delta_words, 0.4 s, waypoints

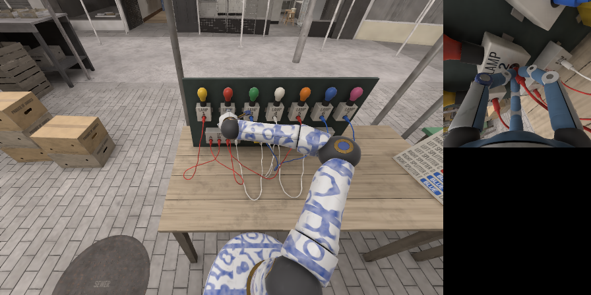R 31 506 683, -1 49 87, -2 87 -49, 9, tips 0 -10 145, 13 3 145, -13 4 145. Base. Head 0 46. Camera 775, 0 72 70, 100 0 0

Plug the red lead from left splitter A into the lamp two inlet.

R up 1 away 6 tipaway 0 close 9t500503499i486494492m513495493 B500500500 E499500
